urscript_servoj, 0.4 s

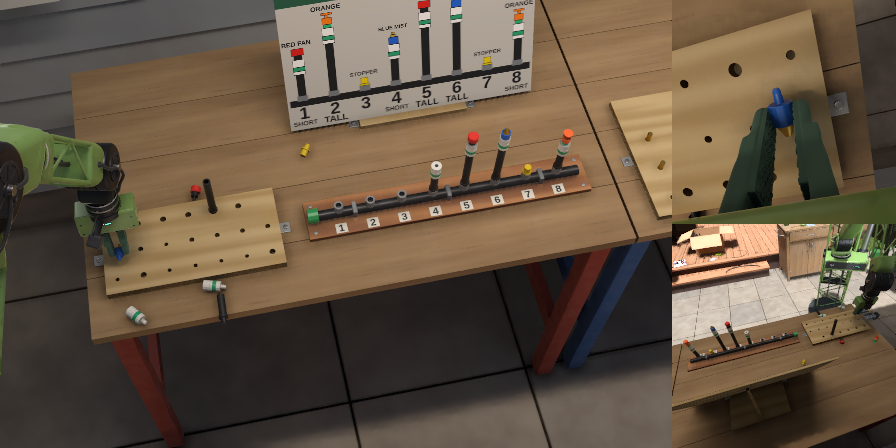R joints -10 45 105 -6 42 -15, 797 110 48, -18 -11 -98, -51 86 0, 16. Torso joints 641. Base. Camera 92 -615 1736, 47 18 -87, 33 -94 -1
servoj([-0.1729, 0.7777, 1.8296, -0.1121, 0.7338, -0.2686])
rq_move(215)
set_torso([0.641])
set_base([0.000, 0.000, 0.0000])

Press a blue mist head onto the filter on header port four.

servoj([-0.1733, 0.7634, 1.8204, -0.1096, 0.7649, -0.2722])
rq_move(255)
set_base([0.000, 0.000, 0.0003])
